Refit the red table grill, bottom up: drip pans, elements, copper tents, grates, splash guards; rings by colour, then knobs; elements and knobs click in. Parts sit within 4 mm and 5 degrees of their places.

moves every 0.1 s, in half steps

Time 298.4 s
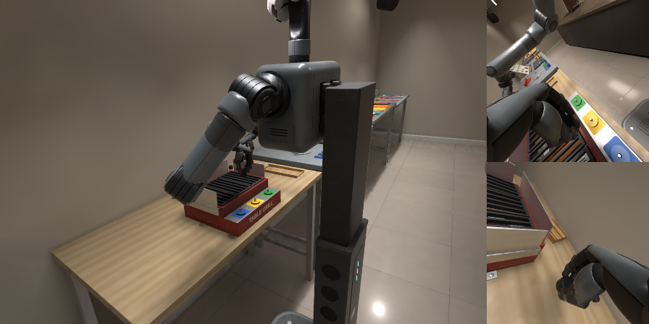C519 R499622625500600500400500502021t517529623i525565625m506566624r486543557e591568569 L497604518501600499430500429020t517473623i525437625m506435624r487458556e458573419

L552558527501504498500e532530527
L544570521
L534582515
L523590510500502500500
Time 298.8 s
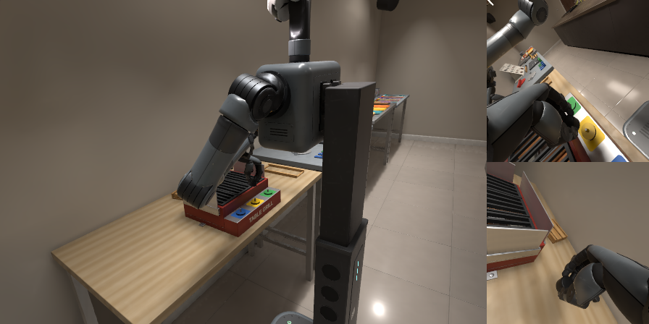C519 R499622625500600500400500502021t517529623i525565625m506566624r486543557e591568569 L507619523501600499428500430020t517473623i525437625m506435624r487458556e465579423

L512582504
L506562502
L503534500
hold
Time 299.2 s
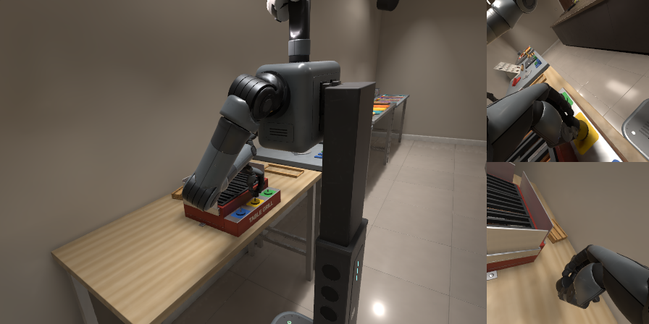C519 R499622625500600500400500502021t517529623i525565625m506566624r486543557e591568569 L510632523501600499428500431020t517473623i525437625m506435624r487458556e468581424

L498500499
hold
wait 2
L497506500
L496512499
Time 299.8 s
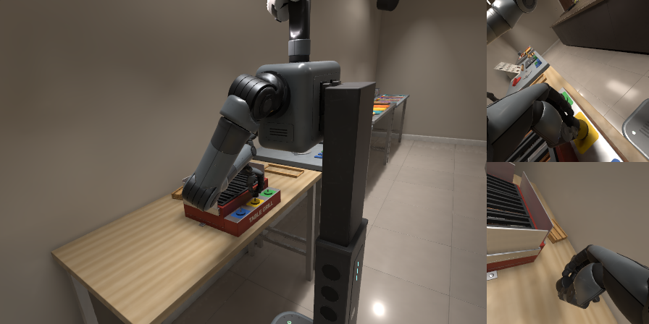C519 R499622625500600500400500502021t517529623i525565625m506566624r486543557e590568569 L509632524501600499428500431020t517473623i525437625m506435624r487458556e468581423

L497512500
L500508500
L500508500
L500510500
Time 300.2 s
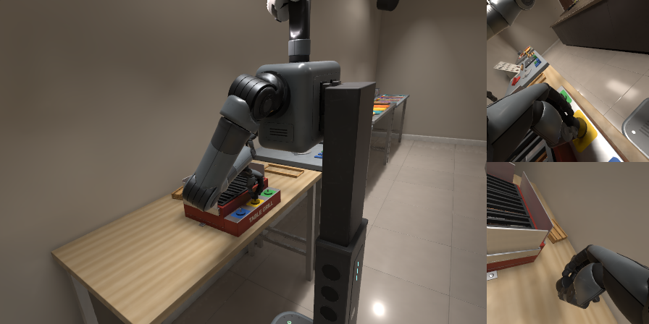C519 R499622624500600500400500502021t517529623i525565625m506566624r486543557e590568569 L509635524501600499428500431020t517473623i525437625m506435624r487458556e468581424

L500510500
L500508500
L500508500
L501508498
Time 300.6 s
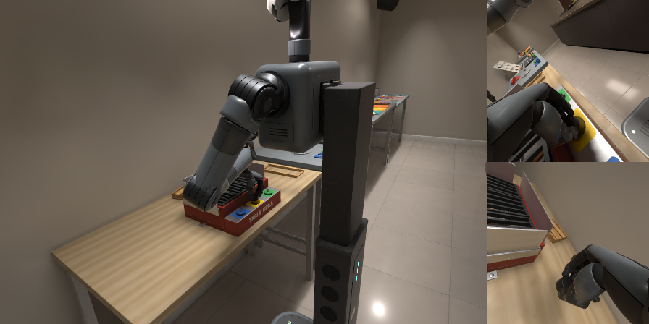C519 R499622624500600500400500502021t517529623i525565625m506566624r486543557e591568569 L509637524501600499428500431020t517473623i525437625m506435624r487458556e469581424

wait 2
L500500500
hold
Lt502479494i499511497m500511496r500499501
Lt505462484i498520493m500519491r500500502
